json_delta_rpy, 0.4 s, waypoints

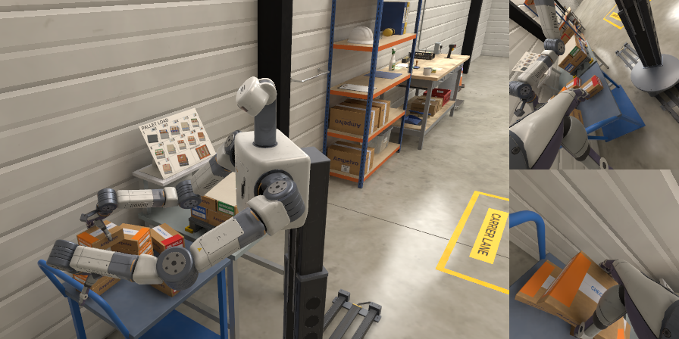R 631 -412 245, -10 -6 -99, 60 -80 -1, 96, tips 16 -14 121, 21 112 119, 4 111 124, -12 110 120, -28 105 101. L 607 58 329, 10 -8 -99, 72 70 2, 96, tips 15 28 114, 21 -121 114, 4 -122 115, -13 -122 112, -28 -118 91. Base. Camera 456 1185 1202, -27 -87 -41, -95 30 -1

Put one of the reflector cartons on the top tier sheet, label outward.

{"right": {"position": {"x": -96.0, "y": -60.0, "z": 49.4}, "rotation": {"roll": 0.0, "pitch": 0.7, "yaw": -9.7}, "grip": 0.99, "thumb": {"thumb_x": -4.0, "thumb_y": 17.3, "thumb_z": 3.0}, "index": {"index_x": -0.1, "index_y": -8.0, "index_z": 3.1}, "middle": {"middle_x": 0.6, "middle_y": -12.8, "middle_z": 1.9}, "ring": {"ring_x": -0.1, "ring_y": -6.2, "ring_z": 1.6}}, "left": {"position": {"x": -0.3, "y": -0.1, "z": 0.0}, "thumb": {"thumb_x": -0.4, "thumb_y": -0.7, "thumb_z": 0.3}, "index": {"index_x": -0.1, "index_y": 0.3, "index_z": -0.2}, "middle": {"middle_x": 0.1, "middle_y": -0.3, "middle_z": 0.3}, "ring": {"ring_x": 0.1, "ring_y": 0.4, "ring_z": 0.5}, "little": {"little_x": 0.2, "little_y": -0.3, "little_z": 0.0}}, "base": {"forward": 0.1, "left": 0.1, "turn_left": 0.0}}
